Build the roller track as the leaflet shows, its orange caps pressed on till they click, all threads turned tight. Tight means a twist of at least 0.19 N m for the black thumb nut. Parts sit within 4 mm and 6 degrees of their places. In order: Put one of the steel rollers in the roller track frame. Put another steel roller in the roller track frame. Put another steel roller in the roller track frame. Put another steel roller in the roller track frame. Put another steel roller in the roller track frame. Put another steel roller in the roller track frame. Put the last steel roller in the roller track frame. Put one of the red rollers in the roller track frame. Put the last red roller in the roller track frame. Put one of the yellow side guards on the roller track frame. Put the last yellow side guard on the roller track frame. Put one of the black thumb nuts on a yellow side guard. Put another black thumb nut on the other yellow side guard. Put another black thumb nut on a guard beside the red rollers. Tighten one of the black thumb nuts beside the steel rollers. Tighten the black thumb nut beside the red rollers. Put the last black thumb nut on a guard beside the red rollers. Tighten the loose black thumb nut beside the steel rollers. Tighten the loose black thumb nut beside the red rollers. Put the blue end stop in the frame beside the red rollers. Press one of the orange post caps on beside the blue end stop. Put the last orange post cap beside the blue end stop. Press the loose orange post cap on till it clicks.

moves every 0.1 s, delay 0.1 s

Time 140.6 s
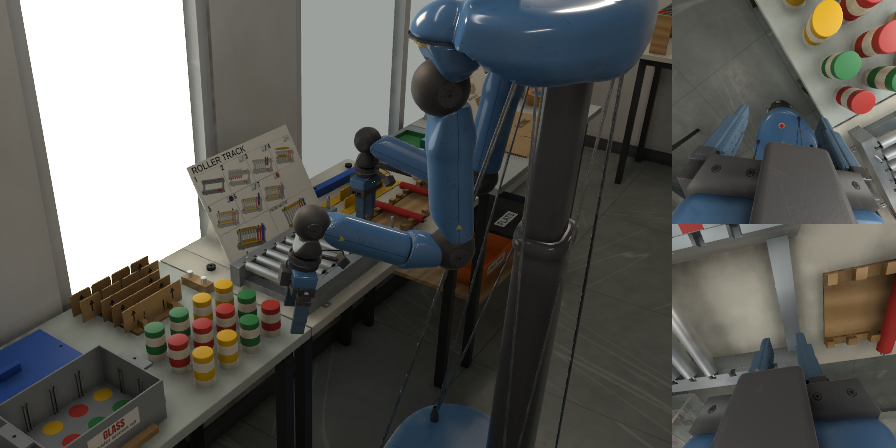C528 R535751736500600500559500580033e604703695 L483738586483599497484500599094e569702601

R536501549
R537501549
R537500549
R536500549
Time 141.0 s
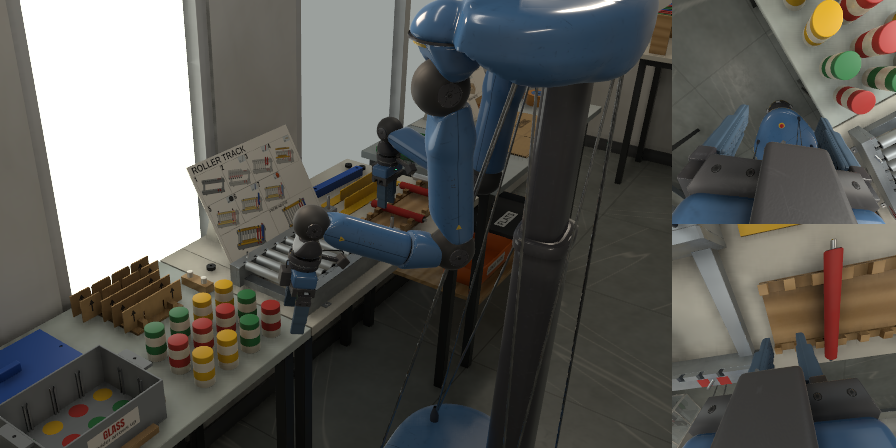C528 R552751756500600500560500580033e604703698 L483738586483599497484500599094e569702601

R536501550
R536501550
R537500549
R537500549
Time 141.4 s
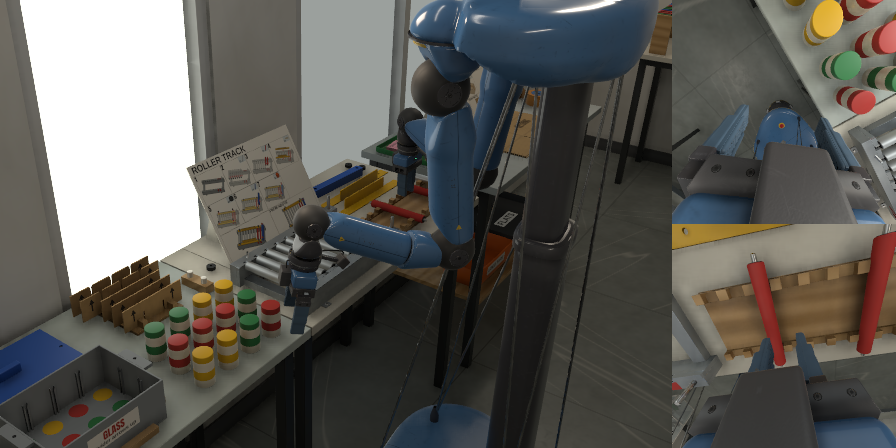C528 R569751777500600500559500580033e603701707 L483738586483599497484500599094e569702601

R537500550
R537500550
R536500549
R536500549
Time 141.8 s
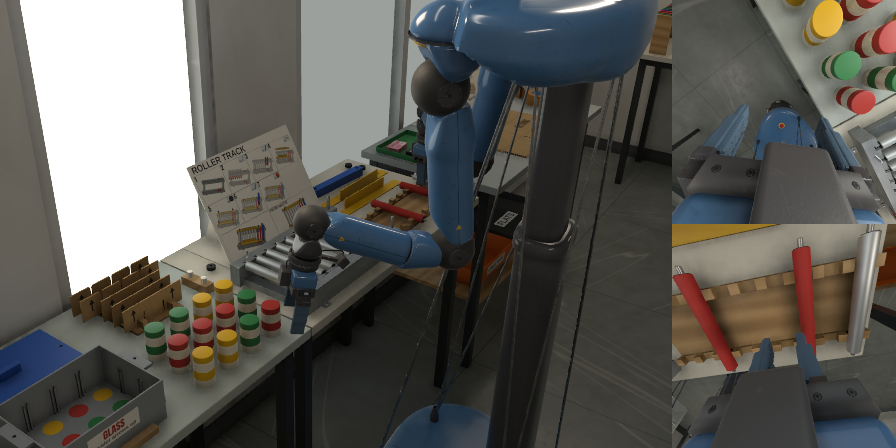C528 R586751798500600500560500580033e603698722 L483738586483599497484500599094e569702601

R535499548
R528499539
R520499527
R511499514
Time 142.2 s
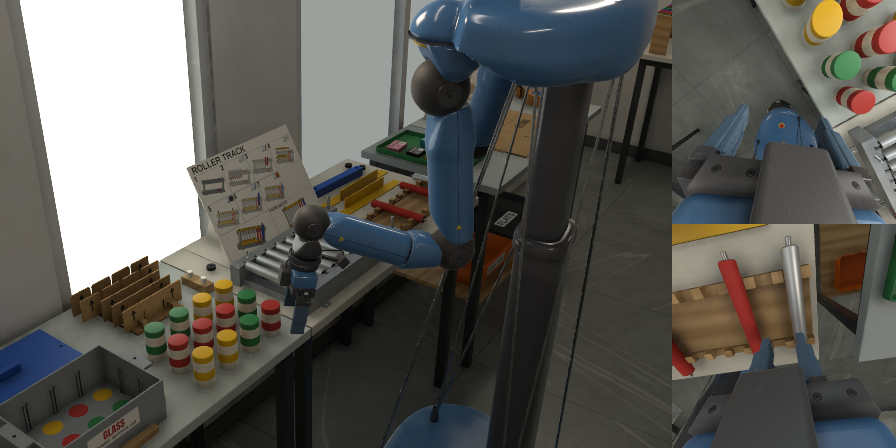C528 R600752816500600500559500580033e606691737 L483738586483599497484500599094e569702601

R503499505
hold
hold
R501510499
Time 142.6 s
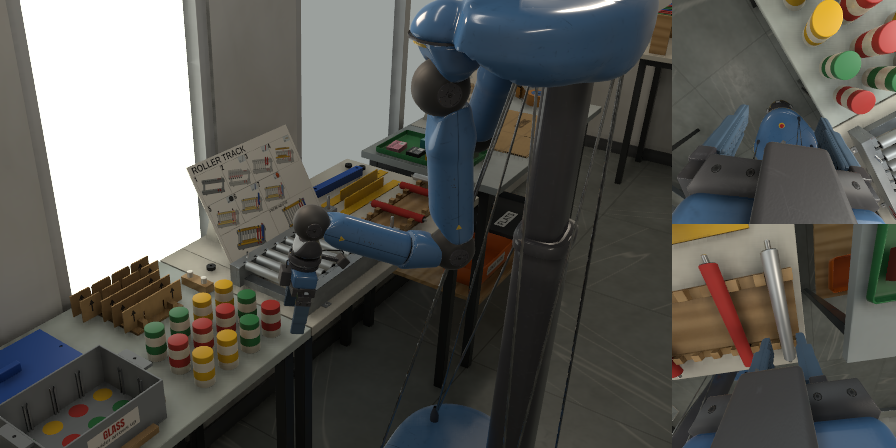C528 R602751818500600500559500580033e606690738 L483738586483599497484500599094e569702601

R502522498
R503529498500501501500
R502529499
R501524500500500500500
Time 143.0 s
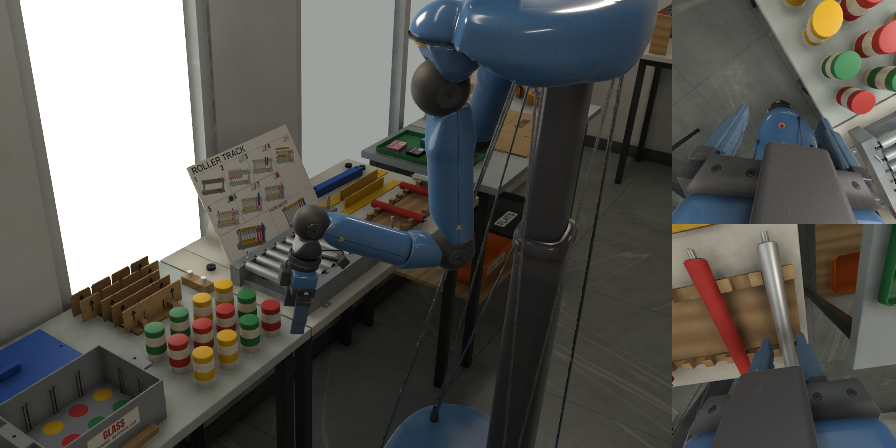C528 R603761817500600500560500580033e607690738 L483738586483599497484500599094e569702601

R500518500
R500510500
hold
hold
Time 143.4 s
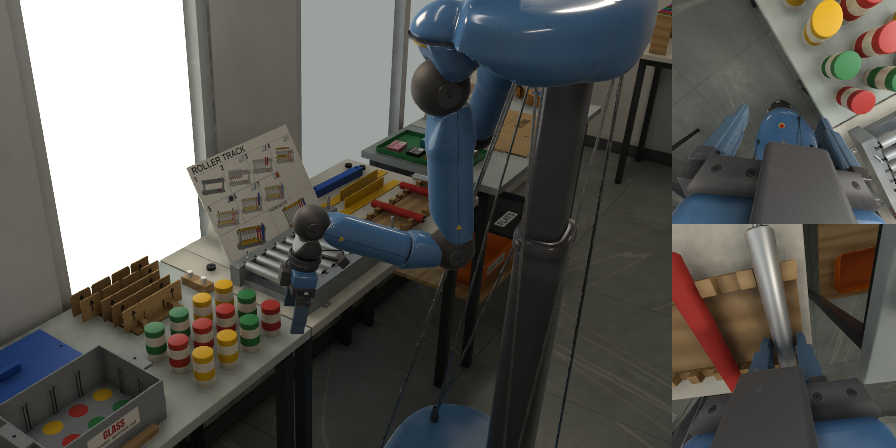C528 R603768817500600500560500580033e607689740 L483738586483599497484500599094e569702601

R500499499500500500467
hold
R500500500
hold
hold
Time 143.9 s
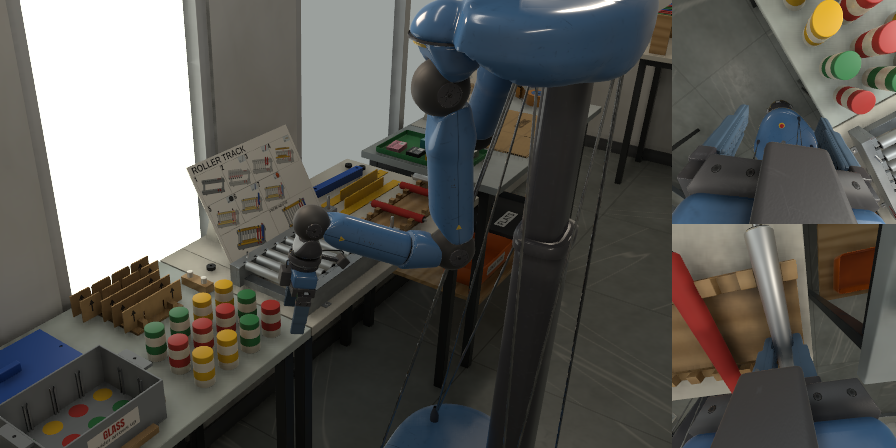C528 R603768817500600500560500580024e607689740 L483738586483599497484500599094e569702601

hold
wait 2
R497485497
R493470492
R484462479
